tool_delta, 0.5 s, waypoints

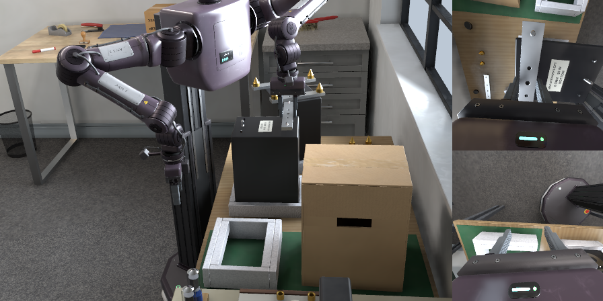R -211 900 1495, 1 100 0, -1 0 100, 70. L 157 744 1715, 0 100 0, -99 0 13, 34. Base. Camera 1790, -3 45 89, 100 7 0

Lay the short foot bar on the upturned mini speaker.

R500500500 L499498518500500499466 B500500500
